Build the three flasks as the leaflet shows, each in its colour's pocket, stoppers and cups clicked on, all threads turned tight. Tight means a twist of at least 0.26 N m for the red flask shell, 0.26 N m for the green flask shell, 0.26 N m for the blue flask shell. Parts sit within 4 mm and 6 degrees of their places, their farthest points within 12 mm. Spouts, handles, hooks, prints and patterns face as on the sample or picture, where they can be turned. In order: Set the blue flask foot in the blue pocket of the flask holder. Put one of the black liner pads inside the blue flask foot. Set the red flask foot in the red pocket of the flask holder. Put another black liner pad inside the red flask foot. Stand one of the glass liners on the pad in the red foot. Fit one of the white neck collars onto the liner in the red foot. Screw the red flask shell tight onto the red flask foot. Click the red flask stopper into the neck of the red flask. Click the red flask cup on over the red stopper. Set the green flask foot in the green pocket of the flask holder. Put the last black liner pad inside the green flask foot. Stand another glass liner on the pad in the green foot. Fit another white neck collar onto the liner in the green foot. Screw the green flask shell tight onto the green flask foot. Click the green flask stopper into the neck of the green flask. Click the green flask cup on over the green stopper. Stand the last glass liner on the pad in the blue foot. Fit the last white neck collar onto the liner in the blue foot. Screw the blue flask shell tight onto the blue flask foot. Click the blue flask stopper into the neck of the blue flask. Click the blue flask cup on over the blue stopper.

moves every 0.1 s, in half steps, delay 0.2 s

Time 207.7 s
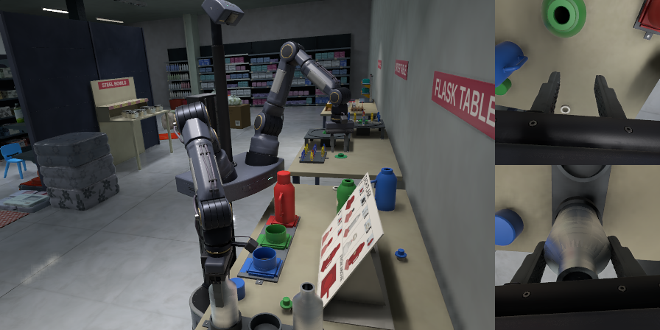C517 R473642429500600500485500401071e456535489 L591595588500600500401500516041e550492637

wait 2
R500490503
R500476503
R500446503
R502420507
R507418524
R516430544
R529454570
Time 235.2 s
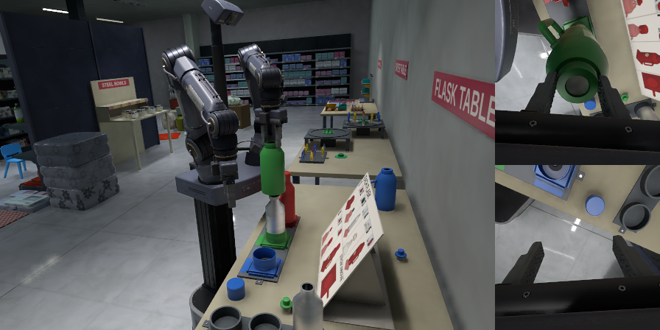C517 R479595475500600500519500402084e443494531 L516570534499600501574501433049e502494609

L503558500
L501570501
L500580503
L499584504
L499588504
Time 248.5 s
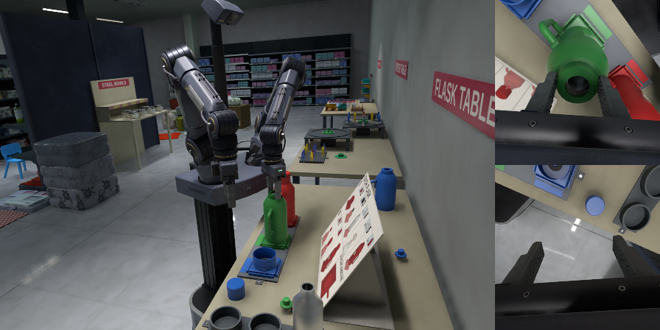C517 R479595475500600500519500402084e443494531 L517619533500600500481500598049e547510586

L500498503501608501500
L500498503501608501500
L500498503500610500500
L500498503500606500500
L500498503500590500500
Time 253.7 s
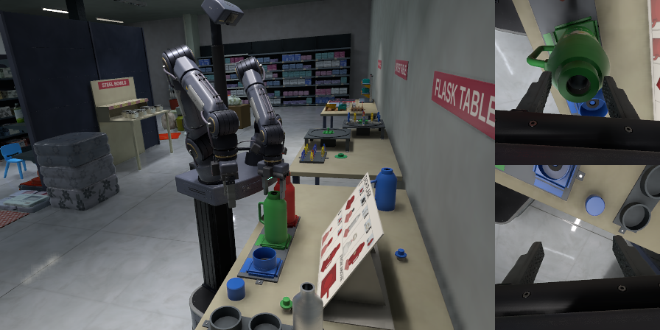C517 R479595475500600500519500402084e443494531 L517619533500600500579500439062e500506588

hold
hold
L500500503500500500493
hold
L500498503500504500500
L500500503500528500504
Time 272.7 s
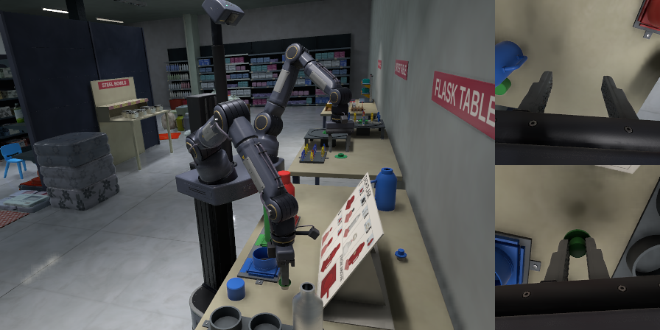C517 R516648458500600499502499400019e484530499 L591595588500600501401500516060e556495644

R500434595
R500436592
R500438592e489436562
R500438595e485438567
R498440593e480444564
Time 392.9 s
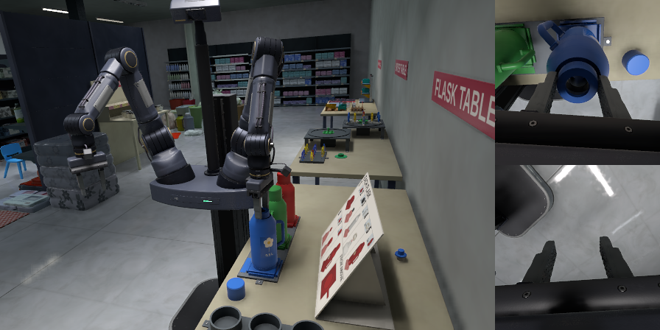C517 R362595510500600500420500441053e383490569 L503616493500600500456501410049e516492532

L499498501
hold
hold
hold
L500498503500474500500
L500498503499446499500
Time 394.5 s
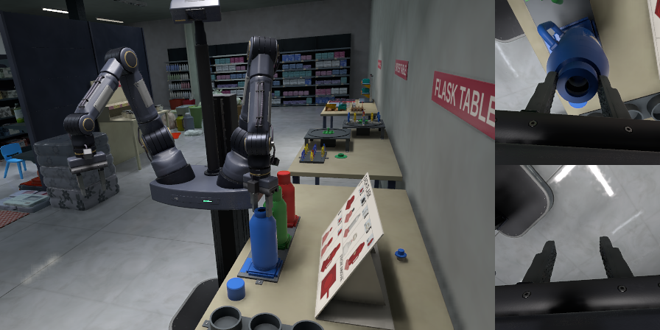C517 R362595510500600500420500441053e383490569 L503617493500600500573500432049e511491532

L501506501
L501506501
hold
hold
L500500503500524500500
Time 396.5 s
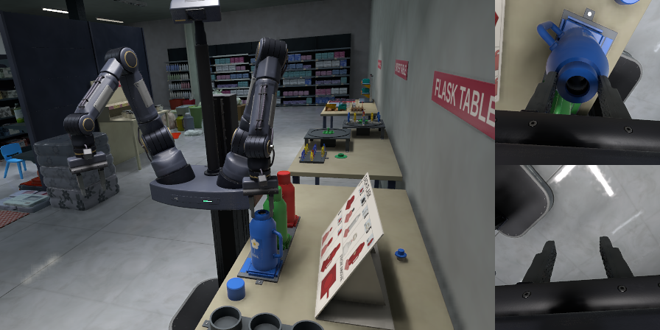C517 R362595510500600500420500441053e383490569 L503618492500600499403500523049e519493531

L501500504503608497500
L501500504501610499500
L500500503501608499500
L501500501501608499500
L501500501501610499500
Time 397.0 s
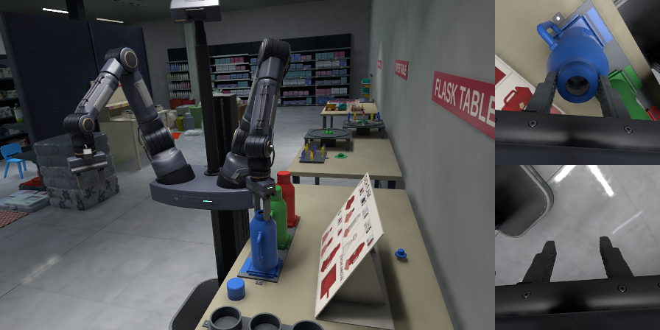C517 R362595510500600500420500441053e383490569 L503618493500600499470501595049e521494531

L501500504501610499500
L501500504501608499500
L501500501501612499500
L501500501501610499500
L501500501501608499500
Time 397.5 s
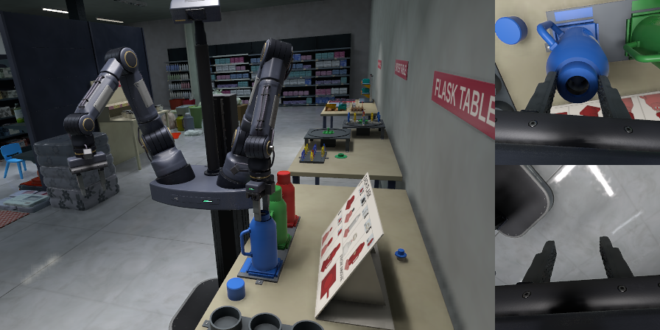C517 R362595510500600500420500441053e383490569 L503619493500600500566501575049e523494530

L501500501501588499500
L501500501501566499500
L500500503500538500500
hold
hold
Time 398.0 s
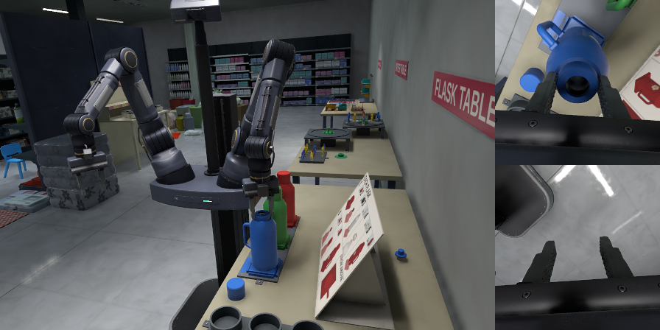C517 R362595510500600500420500441053e383490569 L503619493500600500599501513049e525495530

hold
L501500501500500500513
hold
hold
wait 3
L499498501500484500500
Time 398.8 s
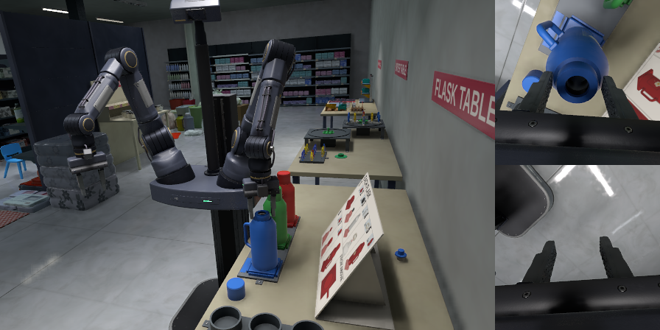C517 R362595510500600500420500441053e383490569 L504619493500600500599500512062e525495530

L499498501500454500500
L500498503500424500500
L500498503500402500500
L500496503500394500500
L501498501501392499500
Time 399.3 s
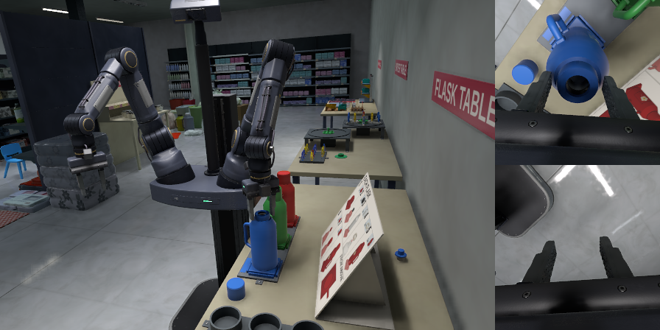C517 R362595510500600500420500441053e383490569 L503619493499600500586501551062e524495530

L500498503501390499500
L500500503499390499500
L500500503499392499500
L501498501500390500500
L500498500500390500500
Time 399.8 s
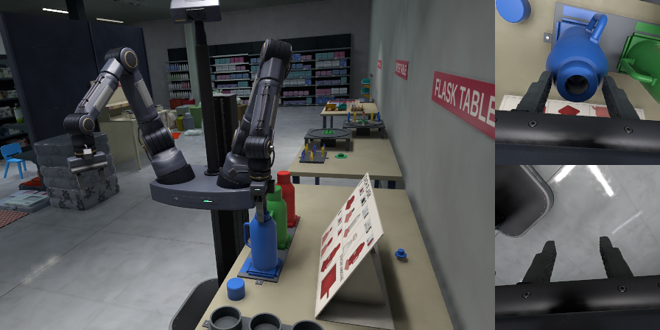C517 R362595510500600500420500441053e383490569 L503619493500600500501500600062e522494530

L500498503500388500500
L500500503500390500500
L501500501500390500500
L500498500500392500500
L499498501499392499500
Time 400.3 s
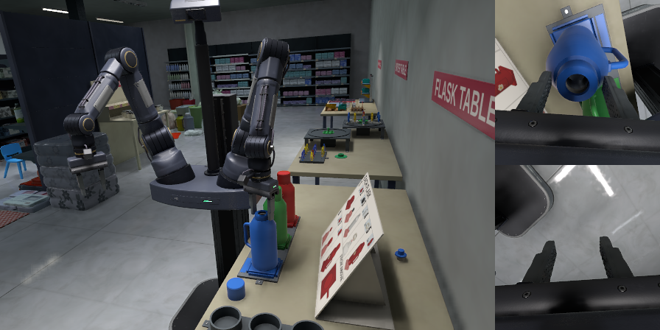C517 R362595510500600500420500441053e383490569 L503619493500600500414500551062e519493530

L500498503499390499500
L500500503500390500500
L500500503500392500500
L500498503500392500500
L500498503500390500500
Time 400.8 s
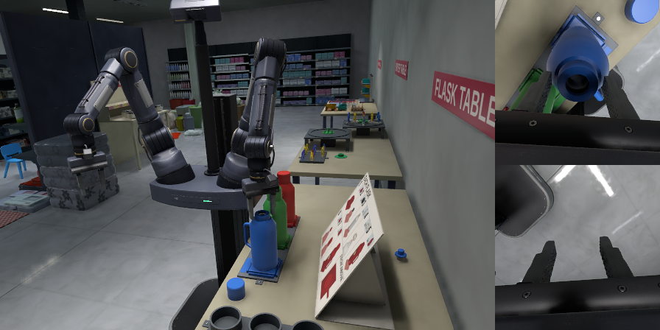C517 R362595510500600500420500441053e383490569 L503619493500600500412500453062e517492530

L501500501500390500500
L501500501500392500500
L500498503499392499500e494498500
L499498501499390499500
L500498503500392500500
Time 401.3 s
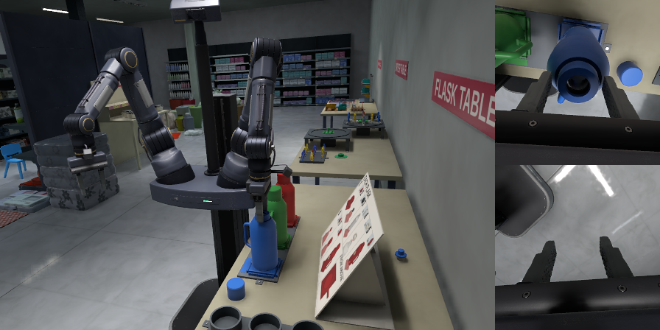C517 R362595510500600500420500441053e383490569 L504619493500600501496501400062e514492529

L501498501500398500500
L500500503499412499500
L499500501499440499500
L500498503500472500500
L501498501
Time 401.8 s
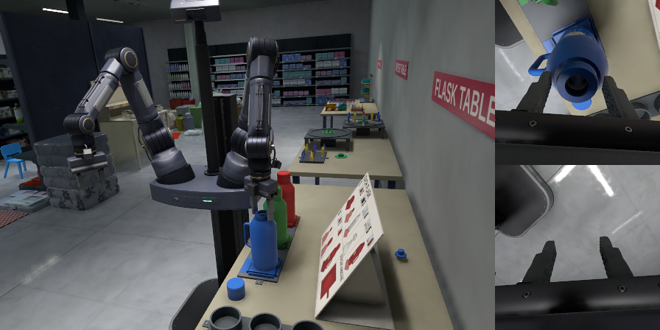C517 R362595510500600500420500441053e383490569 L503619493500600500576500435062e510491529

hold
hold
L500498503500500500483
hold
hold
hold
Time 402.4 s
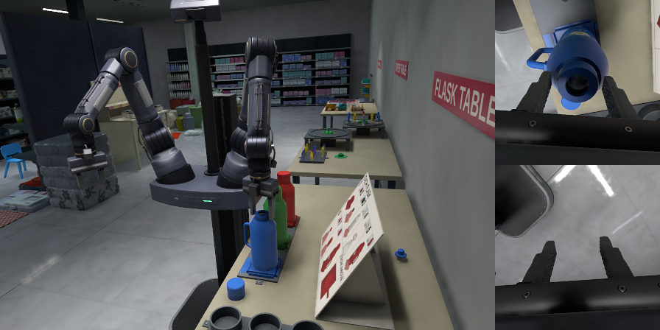C517 R362595510500600500420500441053e383490569 L503618493500600500581500441059e510491529

L500500500500502500493
hold
L500500503500516500500
L500500503499542501500
L500500503499572501500
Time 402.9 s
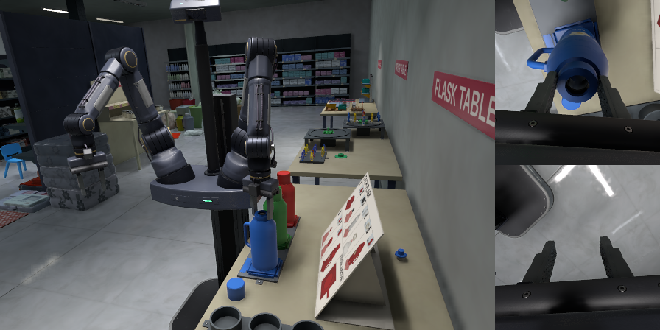C517 R362595510500600500420500441053e383490569 L503618493500600501578500437049e510491529

L499500501500592500500
L499500501500606500500
L500500503500610500500
L500500503501608501500
L500500503501608501500
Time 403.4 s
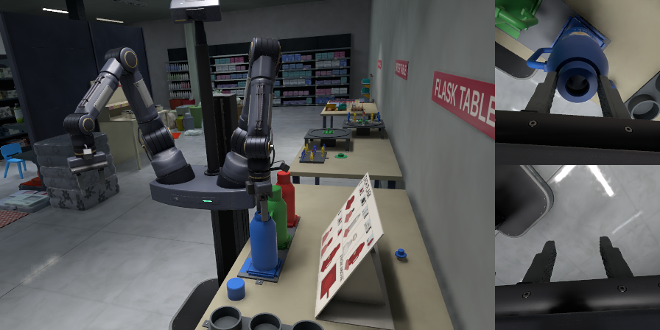C517 R362595510500600500420500441053e383490569 L503619492501600500502500400049e514492529

L500500503501610501500
L499500504501610501500
L499500504501610501500
L499502504501608501500
L499502504503610500500
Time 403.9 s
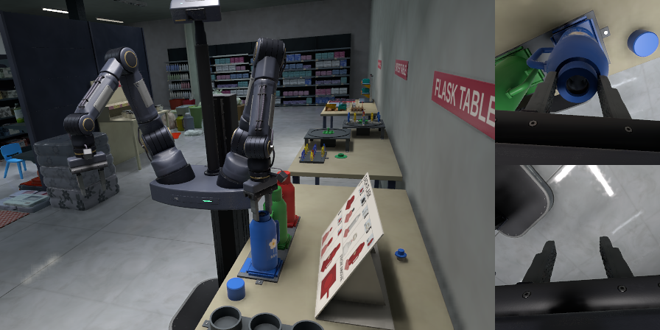C517 R362595510500600500420500441053e383490569 L503619492500600499416500446049e517493530

L500502506503610500500
L501502504503608500500
L501502504503608500500
L501502504503610500500
L501502504501612501500
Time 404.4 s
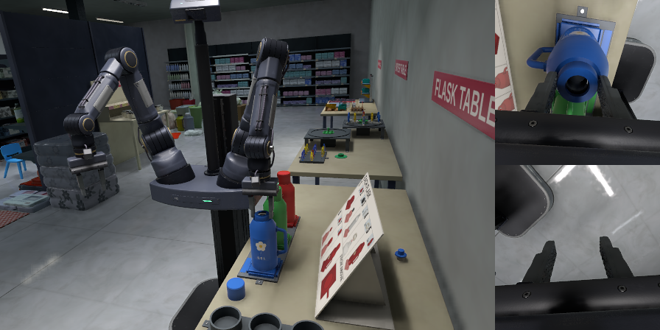C517 R362595510500600500420500441053e383490569 L503619492500600499410500544049e520493530

L501500504501608501500
L501502504501608499500
L501502504501612499500
L501502504503610500500
L501500504503608500500
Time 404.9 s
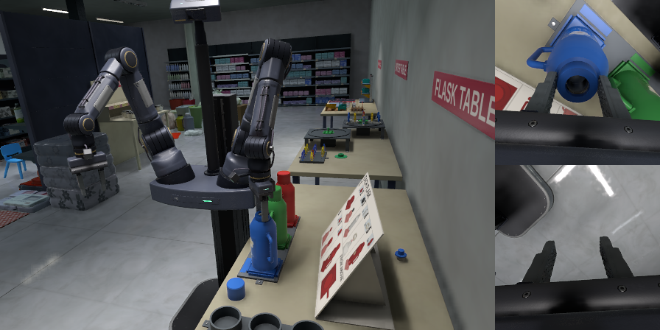C517 R362595510500600500420500441053e383490569 L503619492500600499494501600049e522494530

L501500504501610499500
L501502504501610499500
L503500503503610500500
L501500501503602500500
L501500501501584499500
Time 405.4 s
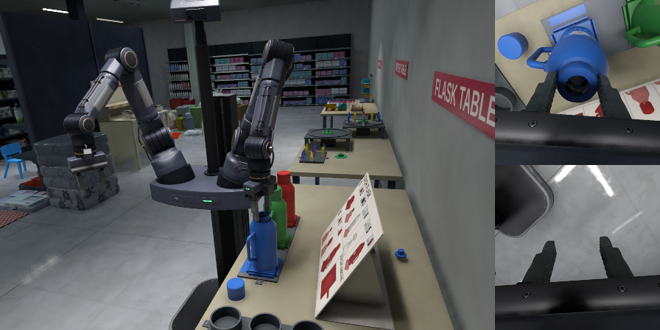C517 R362595510500600500420500441053e383490569 L503619493500600499582501557049e524495530

L501500501501556499500
L501500501500526500500
hold
hold
L501500501501500499513
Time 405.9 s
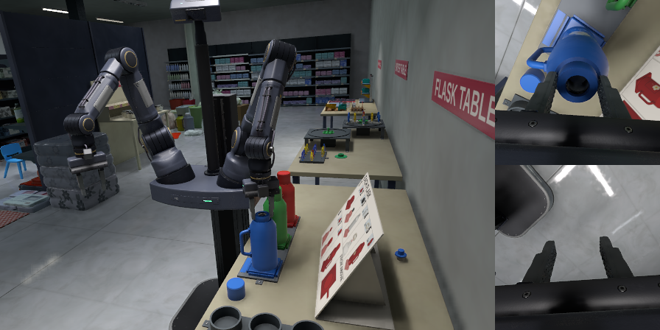C517 R362595510500600500420500441053e383490569 L503619493499600500599501516049e525495530

hold
hold
hold
hold
hold
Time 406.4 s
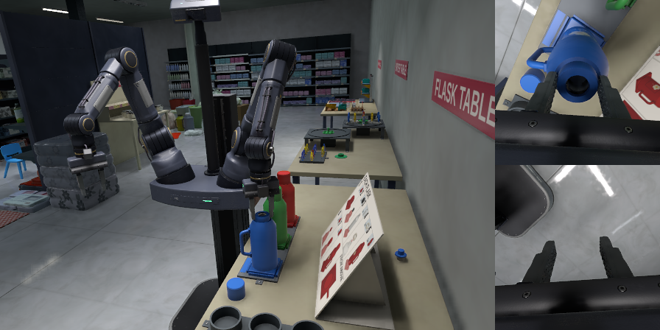C517 R362595510500600500420500441053e383490569 L503619493500600500599500516061e525495529

L500498503500496500500
L500498503500474500500
L499500501500448500500
L499500501499420499500
L500498503499400499500
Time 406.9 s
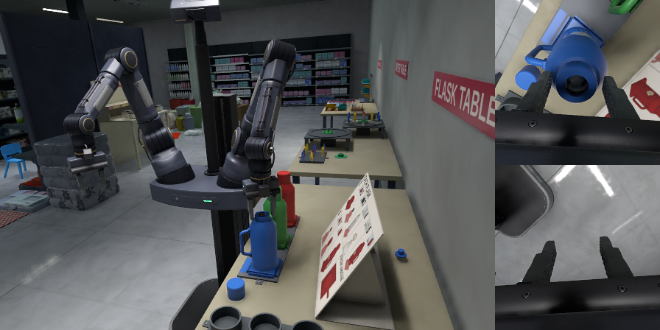C517 R362595510500600500420500441053e383490569 L503619493500600500593500536062e525495529

L500498503500392500500
L500498503500390500500
L500500500500392500500
L501500501499390499500
L500498503499390499500
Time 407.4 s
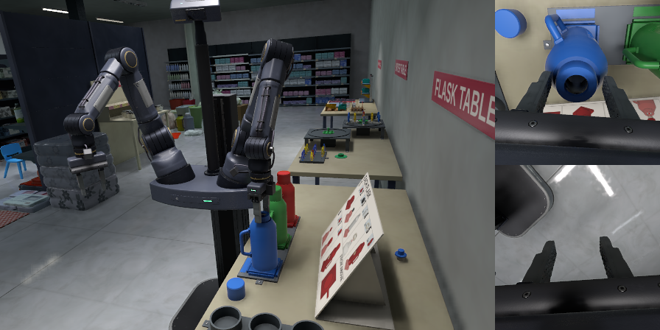C517 R362595510500600500420500441053e383490569 L503619493500600500521500598062e523495529

L500498503500388500500
L499498501500390500500
L500500500500390500500
L500500503500392500500
L500498503500390500500
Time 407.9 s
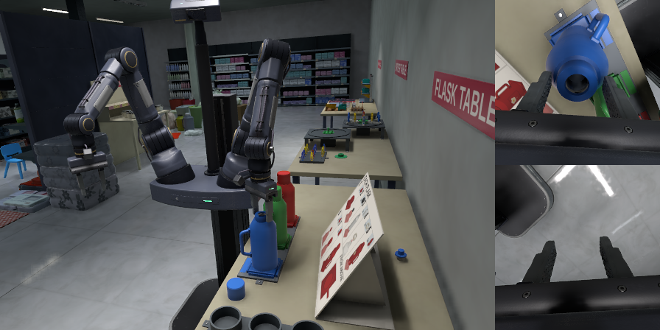C517 R362595510500600500420500441053e383490569 L503619492500600500427500569062e520494529

L500498503500392500500
L500500503500390500500
L500500503500390500500
L499498501500388500500
L500498500499390499500
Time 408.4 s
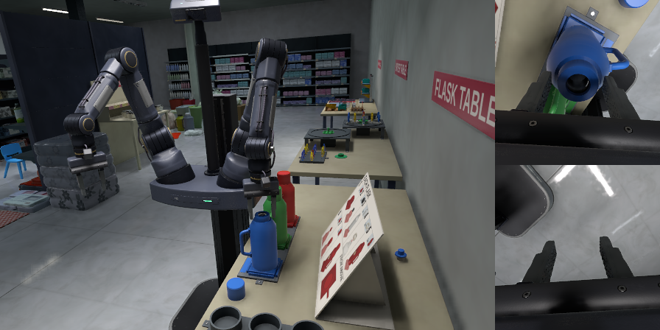C517 R362595510500600500420500441053e383490569 L503620493500600500404500472062e518493529

L501498501499392499500
L500500503500390500500
L500500503500390500500
L501498501500390500500
L500498503500392500500
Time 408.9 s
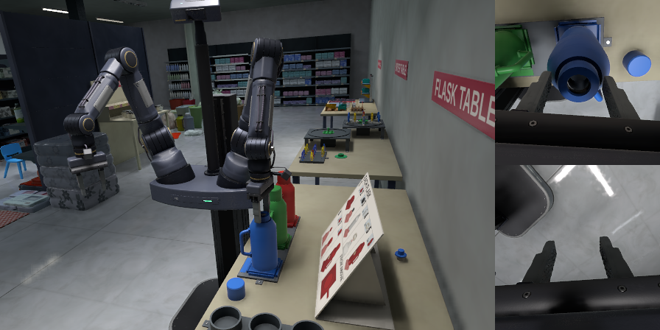C517 R362595510500600500420500441053e383490569 L503620493500600500475500403062e514492528

L500498503499392499500
L500500503499392499500e484498499
L499500501500412500500
L500498500500434500500
L501498501500462500500
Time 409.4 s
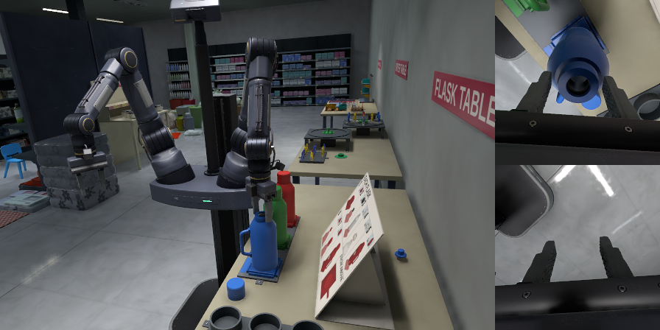C517 R362595510500600500420500441053e383490569 L503620493500600500565500424062e510492528

hold
hold
hold
L499498501500500500480
hold
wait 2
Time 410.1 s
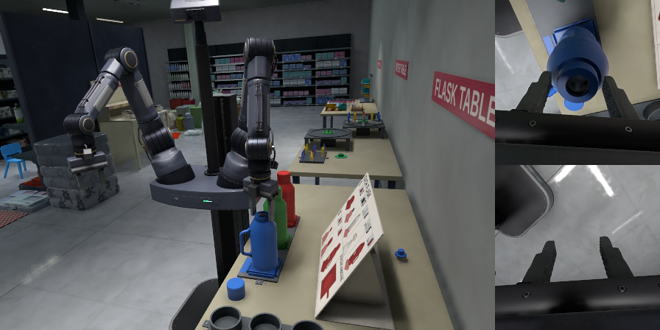C517 R362595510500600500420500441053e383490569 L503619493500600501577501437062e509491528

hold
hold
hold
hold
L500500503499512499490
L500500503499532499500
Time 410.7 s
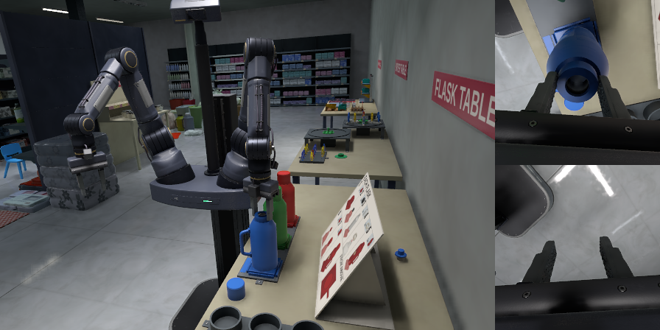C517 R362595510500600500420500441053e383490569 L503619493500600501577501437049e509491528

L501500501500558500500
L501500501500588500500
L500500503499604501500
L500500503499608501500
L499500501500608500500
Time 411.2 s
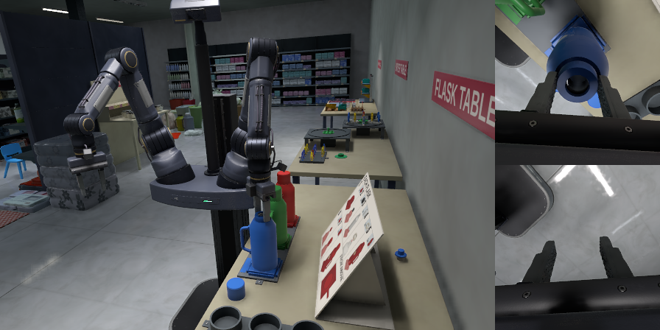C517 R362595510500600500420500441053e383490569 L503619493500600500524500403049e512492528

L499500501501608501500
L500500503501610501500
L499500504500610503500
L499500504501608501500
L500500503501610501500
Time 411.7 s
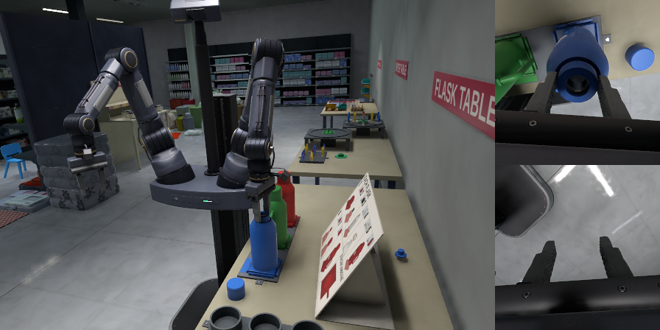C517 R362595510500600500420500441053e383490569 L503620492500600499429500429049e516493529

L500500503501608501500
L499500504503610500500
L499500504503610500500
L501500504503608500500
L501500504503608500500
